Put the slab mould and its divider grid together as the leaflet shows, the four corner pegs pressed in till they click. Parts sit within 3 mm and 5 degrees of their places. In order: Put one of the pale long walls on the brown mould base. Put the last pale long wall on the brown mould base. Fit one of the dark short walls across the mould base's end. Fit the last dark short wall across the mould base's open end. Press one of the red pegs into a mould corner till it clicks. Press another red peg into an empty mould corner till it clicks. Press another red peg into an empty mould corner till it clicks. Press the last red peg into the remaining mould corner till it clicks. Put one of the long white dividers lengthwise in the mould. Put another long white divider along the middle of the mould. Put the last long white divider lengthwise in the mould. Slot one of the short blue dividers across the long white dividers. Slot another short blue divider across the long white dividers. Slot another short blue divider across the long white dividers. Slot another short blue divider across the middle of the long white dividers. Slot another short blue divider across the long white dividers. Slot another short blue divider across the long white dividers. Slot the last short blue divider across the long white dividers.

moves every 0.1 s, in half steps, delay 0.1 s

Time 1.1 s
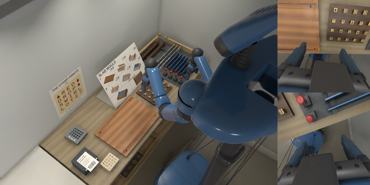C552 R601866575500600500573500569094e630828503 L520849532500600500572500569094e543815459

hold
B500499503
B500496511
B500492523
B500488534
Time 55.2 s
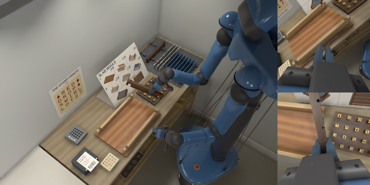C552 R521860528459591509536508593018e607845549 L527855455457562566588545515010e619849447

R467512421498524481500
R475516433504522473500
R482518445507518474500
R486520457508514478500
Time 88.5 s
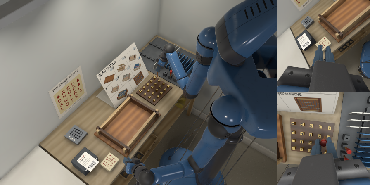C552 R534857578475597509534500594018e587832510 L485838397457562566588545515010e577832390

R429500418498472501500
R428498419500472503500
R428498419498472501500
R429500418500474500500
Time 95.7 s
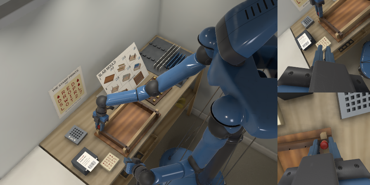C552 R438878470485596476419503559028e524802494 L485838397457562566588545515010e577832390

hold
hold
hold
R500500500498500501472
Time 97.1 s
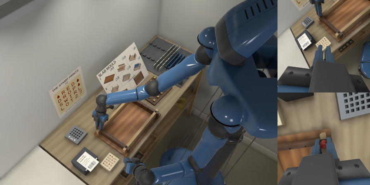C552 R438877469485596475419503558018e524803494 L485838397457562566588545515010e577832390

R503522500
R501524502
R501524502
R501530502
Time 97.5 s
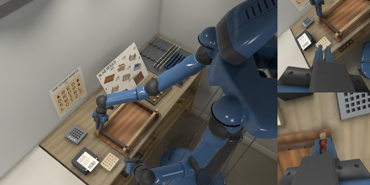C552 R438878469485596476419502559018e523801494 L485837397457562566588545515010e577832390

R503534503500500497500
R504536502502500496500
hold
hold
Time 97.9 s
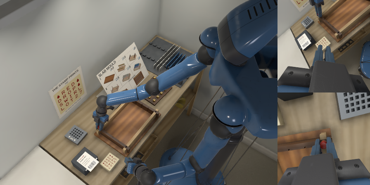C552 R438879469484596477419501559018e522800493 L486837397457562566588545515010e577832390

R504536502499500496510
hold
hold
hold
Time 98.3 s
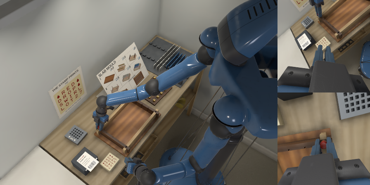C552 R438878469484596477419501559025e522800493 L486837397457562566588545515010e577832390

R500536503
hold
R500528503
R498514501499500498500
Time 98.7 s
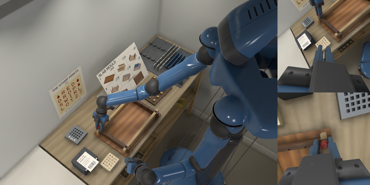C552 R438879469484596477419501559026e522801493 L486837397457562566588545515010e577832390

R498502501497498500500
R497494500
R499490498
R504492499498500501500
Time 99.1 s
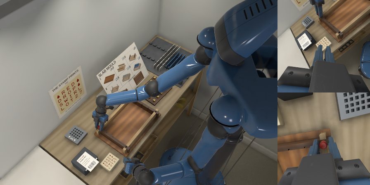C552 R437878469485596476419502558028e524803494 L484838398457562566588545515010e577832390

R504496499
hold
hold
R498502501500500500472
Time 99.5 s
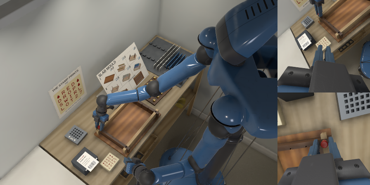C552 R438877469484596476419501558028e525803494 L485837397457562566588545515010e577832390

hold
hold
hold
hold
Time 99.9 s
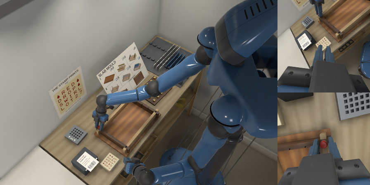C552 R438877469484596476419501558019e525803494 L485838398457562566588545515010e577832390

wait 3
R503504500
R503510500
R503516500500500497500
R503522500
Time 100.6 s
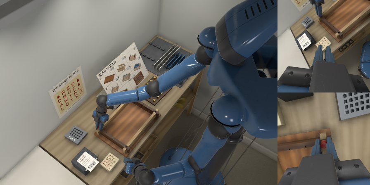C552 R438877469484596476419501558018e524803494 L485837397457562566588545515010e577832390

R501524502
R503524503500502497500
R503528503
R504532502502500496500
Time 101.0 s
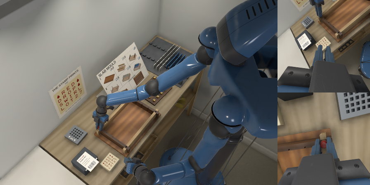C552 R438878469484596476419501559018e523801494 L486837397457562566588545515010e577832390

R504534502
hold
R504534502499500496500
hold
R504530502
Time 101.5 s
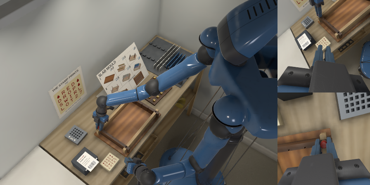C552 R438878469484596477419500559018e522801493 L486837397457562566588545515010e577832390

R503514503
R504498502
R504496502
hold
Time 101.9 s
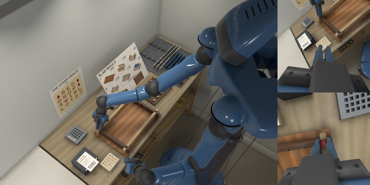C552 R438878469485596477419502559018e524803493 L484838397457562566588545515010e577832390

hold
R501494502
hold
R500496500500500500514
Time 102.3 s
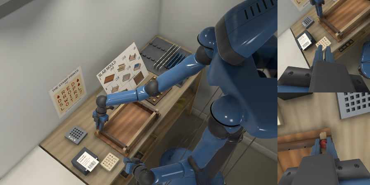C552 R438878470485596477419502559018e524803494 L485838397457562566588545515010e577832390

hold
hold
hold
hold
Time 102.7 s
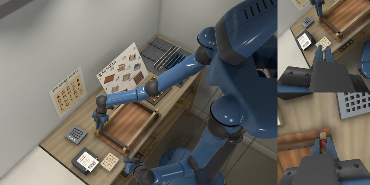C552 R438878470485596477419502559025e524802493 L485838397457562566588545515010e577832390

hold
R501496502
R500476500
R501454502
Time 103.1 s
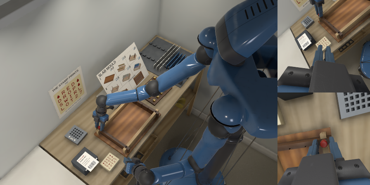C552 R438877470485596477419502559032e525803494 L485838397457562566588545515010e577832390

R512442508499504498500
R524442524499508498500
R545462546500516500500
R565484566500524500500
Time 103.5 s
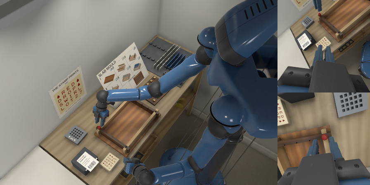C552 R441866472485596477421502561032e529808495 L485838397457562566588545515010e577832390

R574498574500526500500
R574500576502526499500
R574500576502526499500
R574500576500528500500
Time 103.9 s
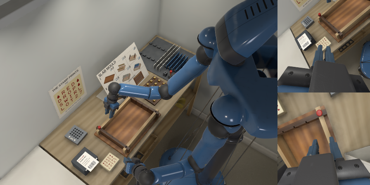C552 R456863487480596481434502575032e546821501 L485838398457562566588545515010e577832390

R574502576500528500500
R574500576502526499500
R574500576500526497500
R574500576500528497500
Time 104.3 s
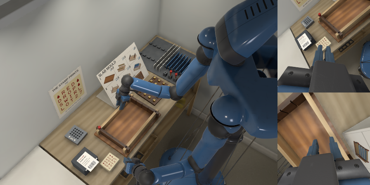C552 R475863506476596486453502588032e567829506 L485838397457562566588545515010e577832390

R574500576502528499500
R575500578502528499500
R575500578502528499500
R574500576502526499500
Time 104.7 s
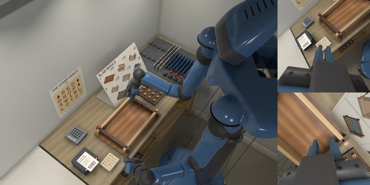C552 R492862522474596491473502596032e581832506 L485838398457562566588545515010e577832390

R574500576502526499500
R575502578502528499500
R575502578502528499500
R577500577502528499500
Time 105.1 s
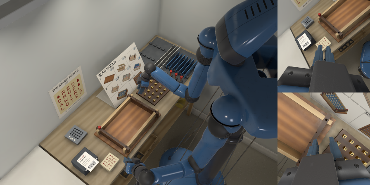C552 R508862539473596497493502600032e590832503 L485838397457562566588545515010e577832390

R577498577502528499500
R575500578502528499500
R575500578502526499500
R575500578502526499500
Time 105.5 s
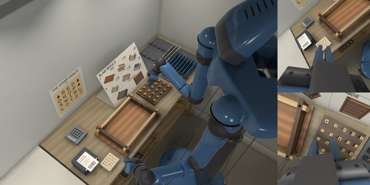C552 R525862556473596502514501599032e593832500 L485838397457562566588545515010e577832390

R575500578502528499500
R575500578502528499500
R575498578502528499500
R578498578500528497500
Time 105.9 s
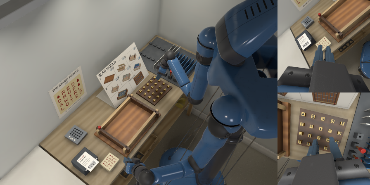C552 R542861572474596508534501594032e591832501 L485838397457562566588545515010e577832390

R578500578500528497500
R577502577502528499500
R568504569502524499500
R556508557502520499500
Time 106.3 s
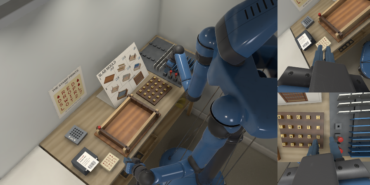C552 R559861588477596513552501585032e590832508 L485838398457562566588545515010e577832390

R537516537502512499500
R518520516500506497500
R505512506
hold
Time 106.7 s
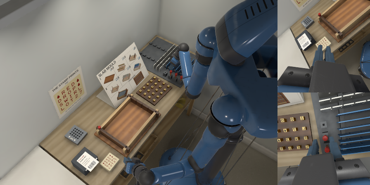C552 R566864595478596515559501581032e590832511 L485838398457562566588545515010e577832390

hold
hold
R500518500
R501536502
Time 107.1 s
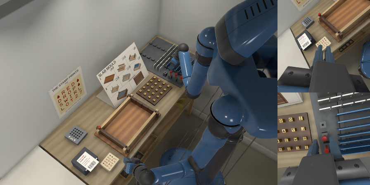C552 R566865595479597515559500581032e590832511 L485838397457562566588545515010e577832390

R500544500
R500544500
R500534500
R502520499
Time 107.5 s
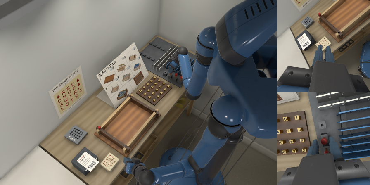C552 R566874595479597515559500581032e590832509 L485838397457562566588545515010e577832390

R502510499
R500502500
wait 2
R500500500500500500468
hold
